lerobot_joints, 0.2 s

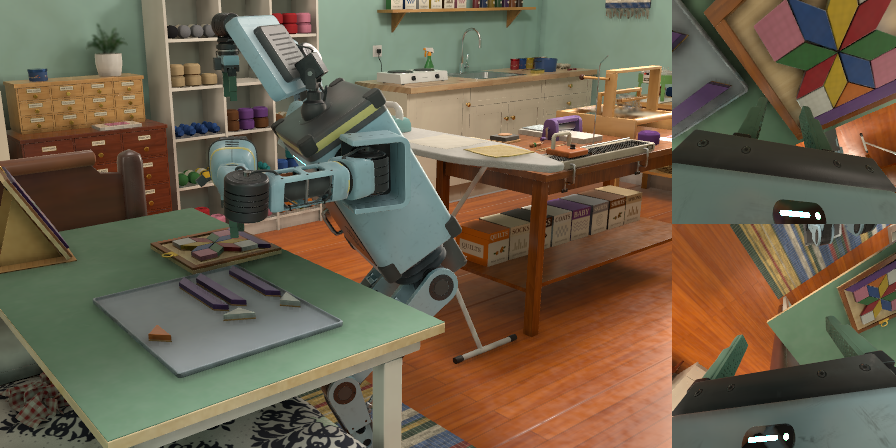R joints 52 128 17 108 139 -109 26, 293 -403 1196, 0 0 -100, 0 100 0, 110. L joints 120 25 -81 126 94 -97 -104, 365 62 903, 0 -1 -100, -42 -91 0, 46. Torso joints 340. Base. Camera 646 1889 1455, -28 -92 -28, -96 29 -1
{"right_j1.pos": 51.6, "right_j2.pos": 127.8, "right_j3.pos": 16.8, "right_j4.pos": 108.1, "right_j5.pos": 139.5, "right_j6.pos": -109.4, "right_j7.pos": 26.1, "right_grip.pos": 100, "left_j1.pos": 120.2, "left_j2.pos": 25.5, "left_j3.pos": -80.8, "left_j4.pos": 125.6, "left_j5.pos": 93.6, "left_j6.pos": -97.4, "left_j7.pos": -104.3, "left_grip.pos": 42, "t1.pos": 339.7, "forward.pos": 0.0, "left.pos": 0.0, "turn_left.pos": 0.0}

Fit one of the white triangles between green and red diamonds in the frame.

{"right_j1.pos": 51.6, "right_j2.pos": 128.0, "right_j3.pos": 17.0, "right_j4.pos": 107.8, "right_j5.pos": 139.6, "right_j6.pos": -109.6, "right_j7.pos": 26.0, "right_grip.pos": 100, "left_j1.pos": 121.4, "left_j2.pos": 34.0, "left_j3.pos": -81.3, "left_j4.pos": 128.4, "left_j5.pos": 95.1, "left_j6.pos": -97.1, "left_j7.pos": -92.9, "left_grip.pos": 42, "t1.pos": 338.0, "forward.pos": 0.0, "left.pos": 0.0, "turn_left.pos": 0.0}
